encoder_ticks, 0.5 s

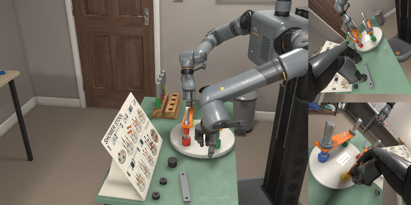R joints 23 60 -46 129 68 -56 -20, 424 -86 171, 1 0 -100, 19 98 0, 44, tips 17 16 124, 26 76 124, 6 77 124, -13 41 67. L joints 82 91 -103 90 147 -64 -98, 486 399 232, 0 0 -100, 0 100 0, 49, tips 17 -14 123, 27 -79 125, 6 -79 125, -13 -40 67. Torso joints 719. Base. Camera 800 1314 916, -12 -88 -46, -99 15 -3
2313,2732,1520,3518,2820,1410,1820,44,17,16,124,26,76,124,6,77,124,-13,41,67,2986,3084,872,3077,3715,1317,933,49,17,-14,123,27,-79,125,6,-79,125,-13,-40,67,719,0,0,2048

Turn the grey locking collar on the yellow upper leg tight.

2525,2617,1462,3297,3182,1093,1159,44,17,17,123,27,76,124,6,77,124,-13,41,67,2986,3083,872,3076,3716,1317,932,49,17,-14,123,27,-80,125,6,-79,125,-13,-40,67,719,0,0,2048
